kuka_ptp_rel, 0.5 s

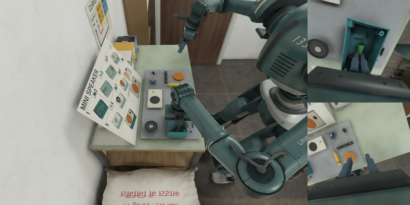R joints 59 66 -53 127 -111 96 62, 417 -279 983, 30 -4 -95, -13 -99 0, 40. L joints 74 35 -88 100 -104 85 -26, 447 128 863, 0 0 -100, -100 2 0, 4. Torso joints 400. Base. Camera 517 496 1489, 5 -62 -78, -100 -4 -3

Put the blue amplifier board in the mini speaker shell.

R: PTP_REL {A1 1.59, A2 -4.07, A3 -1.61, A4 -3.77, A5 -0.35, A6 1.60, A7 -6.85}
R: GRIP(25.9)
L: PTP_REL {A1 3.10, A2 3.16, A3 2.61, A4 4.23, A5 1.94, A6 3.63, A7 8.18}
L: GRIP(6.9)
